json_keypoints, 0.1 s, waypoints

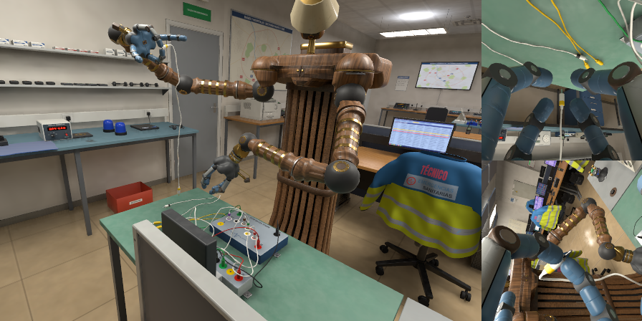R 667 -294 767, -20 96 -21, -40 -28 -87, 4, tips 0 -11 163, 116 0 177, 0 12 163, -116 0 177. L 529 -160 184, 33 -49 -81, 26 87 -42, 38, tips 0 29 179, 29 0 179, 0 -29 179, -29 0 179. Base. Camera 1219 665 661, -70 -65 -30, -69 72 5
{"right": {"points": [690.8, -408.9, 792.9, 671.3, -290.9, 777.5, 661.9, -297.6, 756.7], "thumb": [0.0, -11.4, 162.9], "index": [115.8, 0.5, 177.2], "middle": [0.1, 11.9, 163.1], "ring": [-116.0, -0.1, 176.8]}, "left": {"points": [488.6, -101.8, 281.2, 536.2, -134.9, 172.2, 521.0, -185.2, 196.2], "thumb": [0.0, 28.8, 178.9], "index": [28.9, 0.1, 178.8], "middle": [0.2, -28.5, 178.8], "ring": [-28.6, 0.0, 178.6]}, "base": [0.0, 0.0, 0.000]}

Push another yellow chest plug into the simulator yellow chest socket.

{"right": {"points": [691.1, -409.7, 792.9, 670.9, -292.2, 775.9, 662.9, -297.8, 758.4], "thumb": [0.0, 3.6, 150.8], "index": [115.7, 0.4, 177.3], "middle": [-0.8, -12.1, 141.1], "ring": [-115.7, -0.1, 177.0]}, "left": {"points": [480.0, -130.1, 272.9, 531.0, -155.8, 162.9, 521.3, -210.8, 188.4], "thumb": [0.0, 30.8, 178.9], "index": [30.9, 0.1, 178.8], "middle": [0.2, -30.0, 178.8], "ring": [-30.6, 0.0, 178.6]}, "base": [-0.2, -0.3, 0.000]}
